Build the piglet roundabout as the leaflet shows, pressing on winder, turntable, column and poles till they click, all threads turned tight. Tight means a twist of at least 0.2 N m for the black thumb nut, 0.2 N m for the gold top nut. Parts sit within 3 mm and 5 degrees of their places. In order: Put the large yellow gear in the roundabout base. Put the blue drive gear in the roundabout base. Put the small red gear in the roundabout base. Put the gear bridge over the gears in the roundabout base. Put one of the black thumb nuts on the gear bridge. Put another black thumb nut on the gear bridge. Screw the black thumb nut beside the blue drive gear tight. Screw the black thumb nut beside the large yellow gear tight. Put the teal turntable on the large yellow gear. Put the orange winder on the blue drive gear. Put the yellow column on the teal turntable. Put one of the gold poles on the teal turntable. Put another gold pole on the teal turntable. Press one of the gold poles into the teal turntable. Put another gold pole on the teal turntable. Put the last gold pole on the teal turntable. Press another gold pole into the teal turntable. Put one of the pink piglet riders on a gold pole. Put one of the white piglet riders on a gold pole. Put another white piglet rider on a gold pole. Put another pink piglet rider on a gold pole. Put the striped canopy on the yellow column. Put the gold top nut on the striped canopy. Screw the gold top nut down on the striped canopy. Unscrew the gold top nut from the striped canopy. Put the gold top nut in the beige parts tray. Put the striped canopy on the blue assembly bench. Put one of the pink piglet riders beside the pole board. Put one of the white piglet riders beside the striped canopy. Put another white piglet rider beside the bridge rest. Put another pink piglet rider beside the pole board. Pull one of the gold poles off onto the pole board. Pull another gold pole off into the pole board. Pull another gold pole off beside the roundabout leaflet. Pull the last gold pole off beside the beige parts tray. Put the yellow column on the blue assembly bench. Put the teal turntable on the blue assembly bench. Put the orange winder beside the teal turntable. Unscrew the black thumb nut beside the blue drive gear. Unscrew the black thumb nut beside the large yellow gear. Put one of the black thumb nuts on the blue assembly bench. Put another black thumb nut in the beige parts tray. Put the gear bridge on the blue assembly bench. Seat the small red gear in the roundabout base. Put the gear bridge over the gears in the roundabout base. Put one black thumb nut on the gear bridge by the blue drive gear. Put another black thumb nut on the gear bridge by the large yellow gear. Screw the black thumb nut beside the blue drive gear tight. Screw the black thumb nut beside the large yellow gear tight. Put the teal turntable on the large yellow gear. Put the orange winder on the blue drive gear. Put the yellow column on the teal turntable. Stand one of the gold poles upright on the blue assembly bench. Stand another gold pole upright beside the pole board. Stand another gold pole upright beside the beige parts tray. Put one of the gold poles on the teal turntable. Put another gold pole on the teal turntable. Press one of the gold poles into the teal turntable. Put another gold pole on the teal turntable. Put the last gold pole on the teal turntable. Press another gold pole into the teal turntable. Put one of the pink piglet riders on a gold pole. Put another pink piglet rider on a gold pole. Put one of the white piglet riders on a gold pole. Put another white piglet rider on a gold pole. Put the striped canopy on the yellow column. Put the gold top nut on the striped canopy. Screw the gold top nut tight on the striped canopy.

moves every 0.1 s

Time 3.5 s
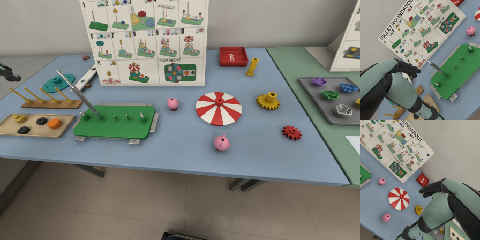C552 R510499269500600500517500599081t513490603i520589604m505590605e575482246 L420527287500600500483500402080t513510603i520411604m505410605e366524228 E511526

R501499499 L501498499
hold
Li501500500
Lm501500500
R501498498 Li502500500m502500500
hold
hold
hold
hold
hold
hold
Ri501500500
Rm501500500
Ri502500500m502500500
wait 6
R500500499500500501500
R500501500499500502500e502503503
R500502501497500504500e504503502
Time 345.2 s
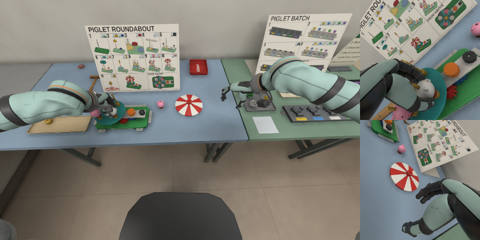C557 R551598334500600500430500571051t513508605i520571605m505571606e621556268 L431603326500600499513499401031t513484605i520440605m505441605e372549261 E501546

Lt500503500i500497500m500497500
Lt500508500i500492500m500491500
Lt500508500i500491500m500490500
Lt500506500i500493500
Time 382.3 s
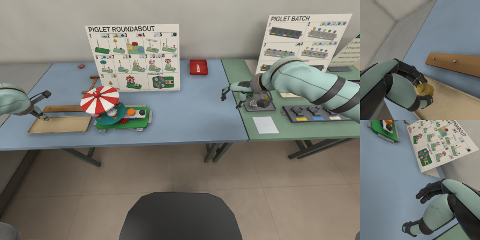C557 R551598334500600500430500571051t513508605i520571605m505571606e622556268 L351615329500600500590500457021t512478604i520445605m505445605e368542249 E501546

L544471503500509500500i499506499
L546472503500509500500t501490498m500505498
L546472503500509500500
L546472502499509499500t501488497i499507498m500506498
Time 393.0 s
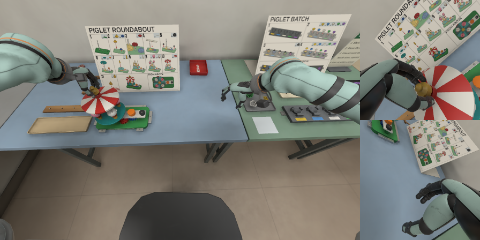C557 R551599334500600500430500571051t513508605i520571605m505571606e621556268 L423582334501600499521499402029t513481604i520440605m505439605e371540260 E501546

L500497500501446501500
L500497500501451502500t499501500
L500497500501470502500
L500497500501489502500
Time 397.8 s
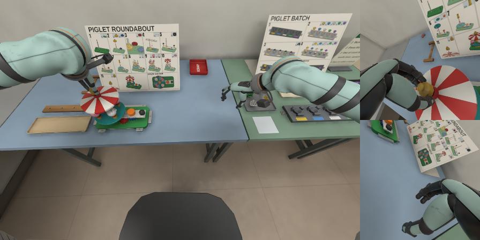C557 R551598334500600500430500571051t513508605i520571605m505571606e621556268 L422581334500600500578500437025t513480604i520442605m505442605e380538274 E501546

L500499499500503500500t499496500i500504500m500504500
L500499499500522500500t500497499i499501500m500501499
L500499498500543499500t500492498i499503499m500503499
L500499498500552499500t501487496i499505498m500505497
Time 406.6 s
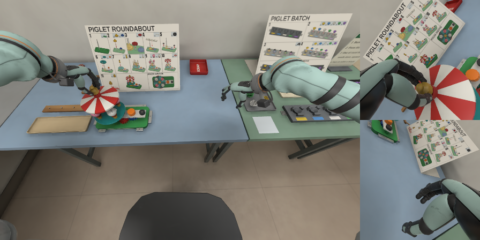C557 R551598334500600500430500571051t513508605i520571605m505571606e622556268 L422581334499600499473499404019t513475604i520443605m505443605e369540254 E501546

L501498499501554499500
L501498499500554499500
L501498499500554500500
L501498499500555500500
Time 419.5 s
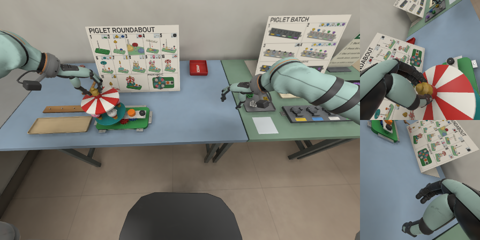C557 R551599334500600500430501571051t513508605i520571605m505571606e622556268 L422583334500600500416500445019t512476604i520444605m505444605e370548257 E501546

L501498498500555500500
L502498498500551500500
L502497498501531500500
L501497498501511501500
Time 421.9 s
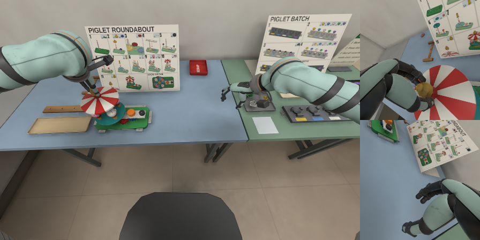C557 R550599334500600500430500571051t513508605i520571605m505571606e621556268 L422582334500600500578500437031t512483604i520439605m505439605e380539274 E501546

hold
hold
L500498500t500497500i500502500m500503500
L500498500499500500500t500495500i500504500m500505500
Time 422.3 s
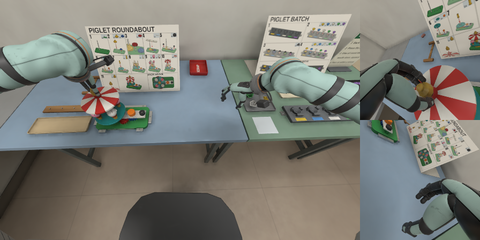C557 R551599334500600500430500571051t513508605i520571605m505571606e621556268 L422582334500600500578500438028t512481604i520440605m505440605e380539275 E501546

Lt500495500m500505500
L500499499500504500500t500495500i500504500m500505500
L500499499500523499500t500499500i500499500m500501499
L500499499500543499500t501495499i500501500m500503499
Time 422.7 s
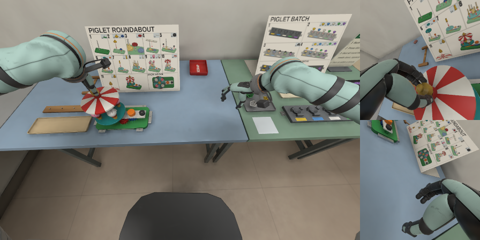C557 R551599334500600500430500571051t513508605i520571605m505571606e621556268 L422582334500600498561498421023t513478605i520442605m505443606e378541272 E501546

L500499498501552500500t501491498i499503499m500505498
L499498498501554500500t500487496i499506498m500507497
L500498499500555500500
L500498499500555499500i499507499m500508498
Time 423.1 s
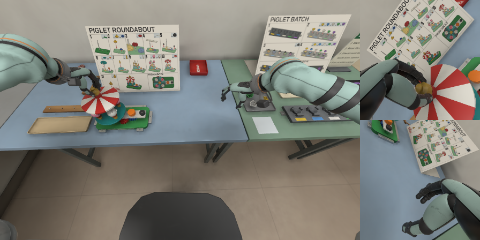C557 R551599334500600500430500571051t513508605i520571605m505571606e622556268 L422583334499600498483498401020t513476604i520443605m505443605e370542257 E501546

L500498499501555499500e497510492
L501497500501554499500
L501498499500554499500
L501498499500554499500
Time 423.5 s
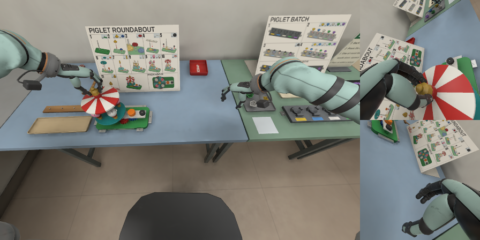C557 R551599334500600500430500571051t513508605i520571605m505571606e622556268 L422582334499600500416499445020t513477604i520444605m505444606e370549257 E501546

L501498499500554499500
L501498499500551500500
L501497499500532501500
L501497498500511501500
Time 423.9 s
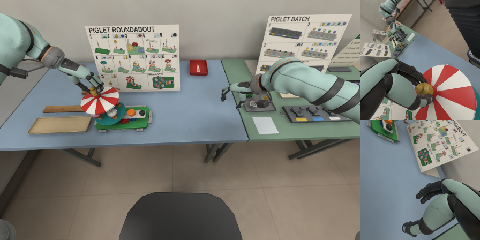C557 R551599334500600500430501571051t513508605i520571605m505571606e621556268 L422582334500600500400500501020t514477604i520444605m505445605e377555269 E501546

L501498498t498487496m500506497
hold
Lt499490498i500504499m500504499
L501497499500497500500t500497500i500501500m500502500
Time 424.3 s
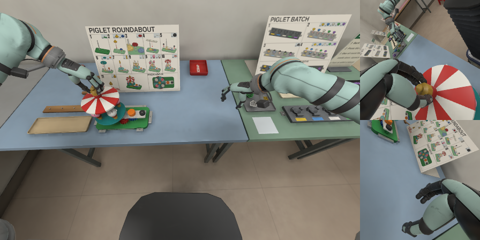C557 R551599334500600500430500571051t513508605i520571605m505571606e622556268 L422582334500600500400500501020t513477604i520444605m506445605e377555270 E501546

L501497499500491500500t501501500i500499500m500500501
L501498498500474501500t501501500i500498500m500499500
L500498498500456501500t501501500i500498500m500498500
L500498498500448500500t501501499i500497500m500497499
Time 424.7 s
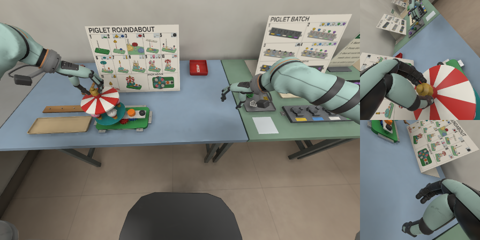C557 R551599334500600500430500571051t513508605i520571605m505571606e621556268 L422582334499600499411498454025t513480605i520442605m506442606e372552262 E501546

L500498499501447500500t500502500i500497500m500497499
L500499499501447500500
L501499499501447499500m500497500e498485493
L501498499501447500500t500501500i500499500
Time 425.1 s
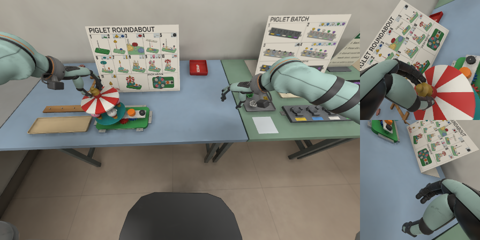C557 R551599334500600500430500571051t513508605i520571605m505571606e621556268 L422582334500600498471498404029t513482605i520440605m506439605e369542254 E501546

L500498499501447500500m500499500
L500498500502446500500
L500498499501446501500
L501497499500447501500
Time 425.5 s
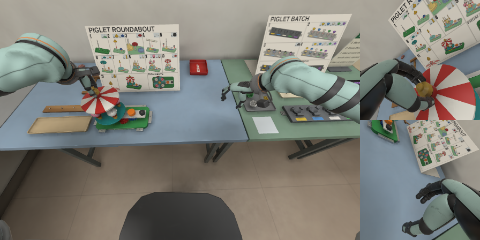C557 R551598334500600500430501571051t513508605i520571605m505571606e621556268 L422582334502600499550498414030t513482604i520439605m506439605e373543265 E501546

L501497500501451502500
L500497500501470502500
L500497499500489502500
L499498498500498501500
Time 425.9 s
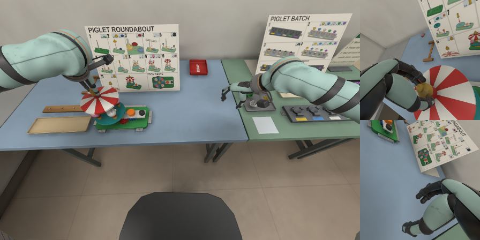C557 R550599334500600500430500571051t513508605i520571605m505571606e621556268 L422582334500600500578500438030t513482604i520439605m506439605e380539274 E501546

hold
hold
Lt499497500i500503500m500503500
L501499499t499495500i500505500m500505500
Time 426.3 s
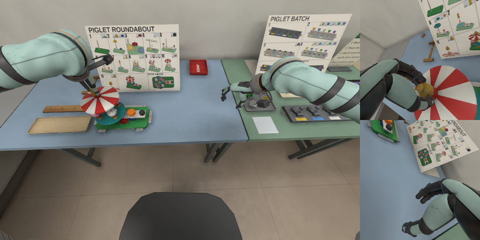C557 R551599334500600500430500571051t513508605i520571605m505571606e621556268 L422582334500600500578500438028t513481604i520440605m506440605e380539275 E501546

Li500505500m500505500
Lt500496500i500505500m500505500
Lt501498499i500502499m500501499
Lt501493498i499504498m500503498
Lt501488497i499506498m499505498
Lt501488497
Lt501488497i499507499
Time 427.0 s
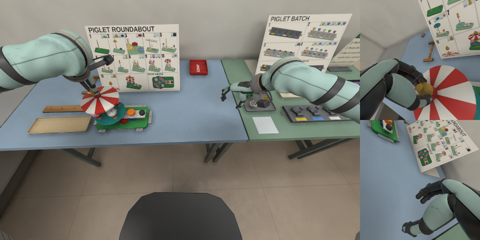C557 R551598334500600500430500571051t513508605i520571605m505571606e621556268 L422582334500600500578500438020t513476604i520443605m505444605e380539275 E501546

Li499508498m500506498
L500499499500504500500
L500499499499523500500t501488497
L500499498499543500500
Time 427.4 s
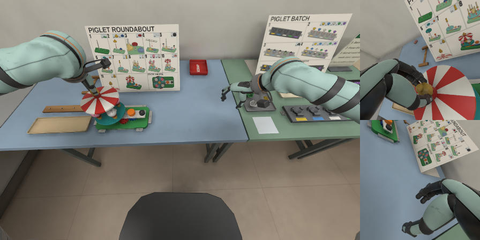C557 R551599334500600500430500571051t513508605i520571605m505571606e621556268 L422582334500600499561499421019t513476604i520444605m505444605e378541272 E501546

L500499498500552499500
L500499498500555499500
L501499498501555500500
L501499499501555500500
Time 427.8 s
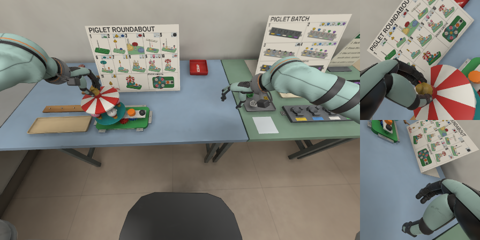C557 R551598334500600500430500571051t513508605i520571605m505571606e622556268 L423582334499600499483499401019t512476604i520444605m505444605e370542257 E501546

L501499499500554499500
L501499499500554499500e501520505
L501499499500554499500
L501499499500555499500
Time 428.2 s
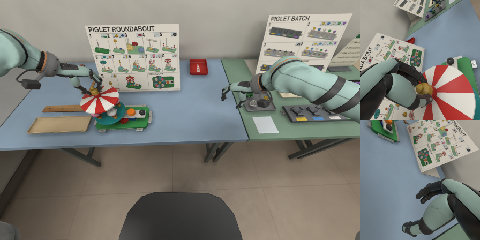C557 R551598334500600500430500571051t513508605i520571605m505571606e622556268 L422582334500600499416499445019t512476604i520444605m505444605e370549257 E501546

L501499499500555500500
L502498499500551500500
L502498498500532500500
L502499498500511501500
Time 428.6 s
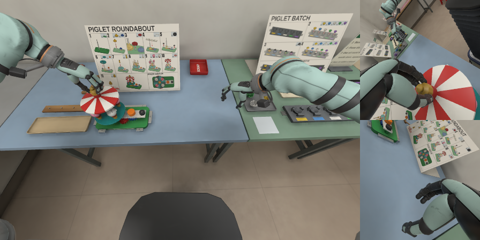C557 R551598333500600500430501571051t513508605i520571605m505571606e622556267 L422582334501600500400501501019t513477604i520445605m505445604e377554269 E501546

hold
hold
L501498498500497501500t499490497i499504499m500503499
L501498498500491501500t500497499i500501500m500501500
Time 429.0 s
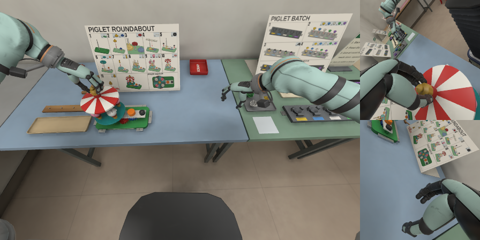C557 R551598334500600500430501571051t513508605i520571605m505571606e622556268 L422582334500600500400500498020t513478604i520445605m505445605e377554269 E501546

L501499498500474501500t500501500i500499500m500499500
L501499498500457500500t501501500i500499500m500499500
L500499498500449500500t502501500i500498500m500498500
L500498499500448500500t501501500i500497500m500498500
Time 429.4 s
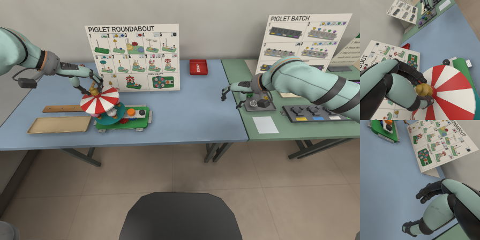C557 R551598334500600500430500571051t513508605i520571605m505571606e622556268 L422582334499600499421499438024t513480604i520443605m505442605e371550259 E501546

L501498499501448500500t500503500i500497500m500497500
L501499499501447500500t500502500
L500499499501448500500t500502500
L500498499501447500500i500499500
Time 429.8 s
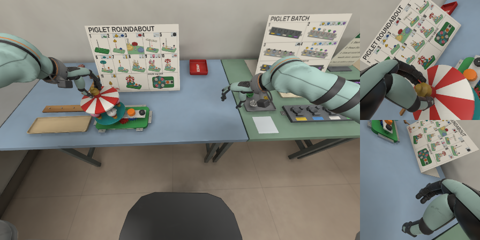C557 R551598334500600500430500571051t513508605i520571605m505571606e621556268 L423582334500600498489498401029t513482604i520441605m505440605e369541255 E501546

L500497499501447500500i500499500
L500497500501447501500i500499500m501499500
L500498500501447502500
L500497500501451502500
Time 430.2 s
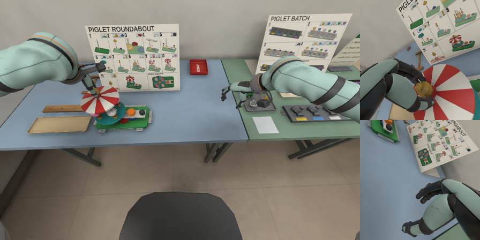C557 R551598334500600500430501571051t513508605i520571605m505571606e621556268 L422583333501600499563498423030t513482604i520440605m506439605e375542268 E501546

L501496500501470502500
hold
hold
hold
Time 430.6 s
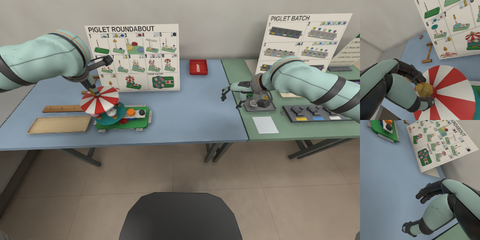C557 R551598334500600500430500571051t513508605i520571605m505571606e621556268 L423582334500600500576500435030t513482604i520440605m506439605e379540274 E501546

L499498499t500497500i500502500m500502500
L499498499t500495500i500504500m500505500
hold
L500499499500503500500t500496500i500504500m500505500
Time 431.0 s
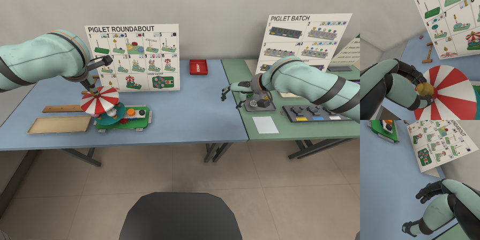C557 R551598334500600500430500571051t513508605i520571605m505571606e621556268 L422582334500600500575500434023t513478604i520442605m506443605e379539274 E501546

L500499498500518500500t500496500i500499500m499500500
L500499498500535500500t500495499i500502500m500502499
L499499498500542500500t501487496i499506498m500507497
L499499499500544500500t501479492i498512496m500512495
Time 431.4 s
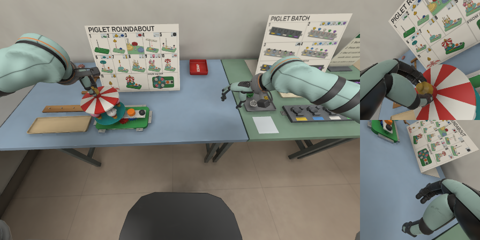C557 R551598334500600500430500571051t513508605i520571605m505571606e621556268 L422582333499600499533499406020t514476604i520442605m505444605e373542265 E501546

L500498499500545500500t501478491i498513496
L501498499501545499500i499514496m499512496
L501498499501544499500t500479492e493503482
L501498499500543499500m500511496
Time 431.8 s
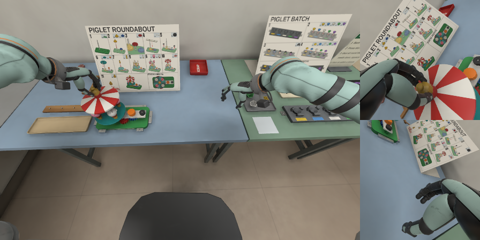C557 R551599334500600500430500571051t513508605i520571605m505571606e622556268 L422583334500600500467500406018t515475604i521444605m504445605e369542254 E501546

L501498499500540500500
L502498499500537500500
L502498498500535500500
L502498497500535500500t495478492i498512497
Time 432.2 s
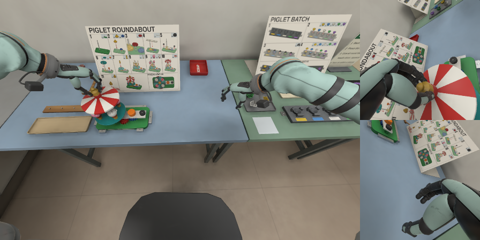C557 R551599334500600500430501571051t513508605i520571605m505571606e622556268 L422583334500600500422500437017t519475604i521444605m504446605e370547255 E501546

L502498497500535500500
L501498498500533501500
L500498499500521501500t492480492i498509497m500511495
hold
